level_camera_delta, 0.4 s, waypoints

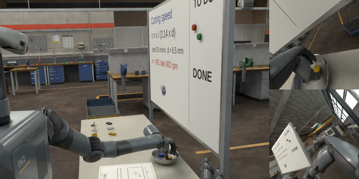R 100 294 483, -4 11 99, 91 -42 9, 96, tips 17 -13 122, 29 106 123, 6 107 125, -18 107 121. L 180 630 1290, 13 98 13, -67 19 -72, 38, tips 17 -19 124, 26 -74 125, 6 -74 125, -13 -40 67. Camera 1523, -1 18 98, 100 4 0

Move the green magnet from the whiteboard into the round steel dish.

R500500500 L511351494500498468508t500504500i500496500m500496500r500500499
